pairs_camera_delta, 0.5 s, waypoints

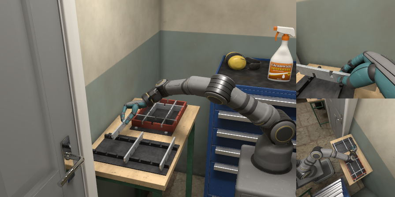R -93 96 1304, -33 89 -33, -91 -21 35, 0, tips 13 34 104, 20 45 106, 6 46 105. Base. Camera 731, -2 -90 -43

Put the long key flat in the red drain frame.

position x=+133 y=-72 z=+157 rotation rx=-0.1 ry=-0.1 rz=-0.1 thumb thumb_x=+6 thumb_y=+41 thumb_z=-28 index index_x=-5 index_y=-21 index_z=-11 middle middle_x=-3 middle_y=-19 middle_z=-12 | base forward=+0 left=+0 turn_left=+0.0
